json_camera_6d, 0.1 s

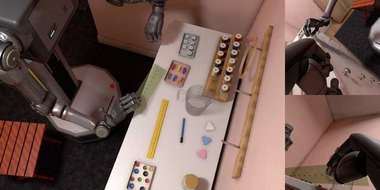R -32 8 1440, 85 -48 23, -2 -46 -89, 0, tips 19 50 147, 24 65 149, 5 63 149, -14 61 144, -32 61 130. L 65 -306 1558, 22 49 84, 50 -80 33, 0, tips 20 -27 128, 24 -39 94, 7 -52 88, -12 -48 79, -26 -46 71. Camera 2208, -5 -40 -92
{"right": {"position": [-0.032, 0.008, 1.440], "rotation": [-0.528, -0.751, 0.396, -0.017, -0.457, -0.889], "gripper": 0.000, "thumb": [0.019, 0.050, 0.147], "index": [0.024, 0.065, 0.149], "middle": [0.005, 0.063, 0.149], "ring": [-0.014, 0.061, 0.144], "little": [-0.032, 0.061, 0.130]}, "left": {"position": [0.065, -0.306, 1.558], "rotation": [-0.836, -0.353, 0.420, 0.503, -0.798, 0.331], "gripper": 0.000, "thumb": [0.020, -0.027, 0.128], "index": [0.024, -0.039, 0.094], "middle": [0.007, -0.052, 0.088], "ring": [-0.012, -0.048, 0.079], "little": [-0.026, -0.046, 0.071]}}

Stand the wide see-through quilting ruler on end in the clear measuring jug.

{"right": {"position": [-0.013, -0.008, 1.387], "rotation": [-0.594, -0.638, 0.491, -0.040, -0.586, -0.809], "gripper": 0.000, "thumb": [0.022, 0.078, 0.134], "index": [0.023, 0.047, 0.141], "middle": [0.005, 0.055, 0.145], "ring": [-0.014, 0.060, 0.143], "little": [-0.032, 0.061, 0.130]}, "left": {"position": [0.065, -0.306, 1.558], "rotation": [-0.836, -0.353, 0.420, 0.503, -0.799, 0.330], "gripper": 0.000, "thumb": [0.020, -0.029, 0.128], "index": [0.024, -0.039, 0.094], "middle": [0.007, -0.052, 0.089], "ring": [-0.012, -0.048, 0.079], "little": [-0.025, -0.046, 0.070]}}
